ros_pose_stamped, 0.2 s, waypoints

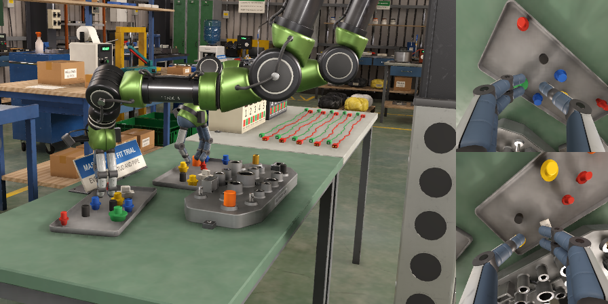R 526 -14 75, -3 -7 -100, -35 -93 8, 22, tips 0 -20 146, 12 19 146, -12 19 147. L 549 348 69, -6 4 -100, 77 -63 -7, 22, tips 0 20 145, 12 -19 146, -12 -19 147. Base. Camera -223 1313 430, 43 -88 -22, -90 -44 3
right_pose: {position: {x: 0.5257, y: -0.0136, z: 0.0749}, orientation: {x: 0.983, y: -0.177, z: -0.010, w: 0.037}}
right_gripper: {position: 0.0224}
right_thumb: {thumb_x: 0.0000, thumb_y: -0.0203, thumb_z: 0.1457}
right_index: {index_x: 0.0115, index_y: 0.0192, index_z: 0.1465}
right_middle: {middle_x: -0.0115, middle_y: 0.0192, middle_z: 0.1468}
left_pose: {position: {x: 0.5492, y: 0.3484, z: 0.0695}, orientation: {x: -0.902, y: -0.430, z: 0.020, w: 0.030}}
left_gripper: {position: 0.0221}
left_thumb: {thumb_x: 0.0000, thumb_y: 0.0202, thumb_z: 0.1455}
left_index: {index_x: 0.0115, index_y: -0.0189, index_z: 0.1464}
left_middle: {middle_x: -0.0115, middle_y: -0.0191, middle_z: 0.1467}
base: {forward: 0.0000, left: 0.0000, turn_left: 0.000}

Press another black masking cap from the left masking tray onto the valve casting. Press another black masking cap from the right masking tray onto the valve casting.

right_pose: {position: {x: 0.5533, y: 0.0005, z: 0.0569}, orientation: {x: 0.984, y: -0.173, z: -0.008, w: 0.035}}
right_gripper: {position: 0.0222}
right_thumb: {thumb_x: 0.0000, thumb_y: -0.0202, thumb_z: 0.1459}
right_index: {index_x: 0.0115, index_y: 0.0191, index_z: 0.1470}
right_middle: {middle_x: -0.0115, middle_y: 0.0195, middle_z: 0.1469}
left_pose: {position: {x: 0.5831, y: 0.3657, z: 0.0561}, orientation: {x: -0.904, y: -0.426, z: 0.017, w: 0.030}}
left_gripper: {position: 0.0226}
left_thumb: {thumb_x: 0.0000, thumb_y: 0.0205, thumb_z: 0.1455}
left_index: {index_x: 0.0115, index_y: -0.0193, index_z: 0.1465}
left_middle: {middle_x: -0.0115, middle_y: -0.0194, middle_z: 0.1468}
base: {forward: 0.0001, left: 0.0001, turn_left: 0.000}
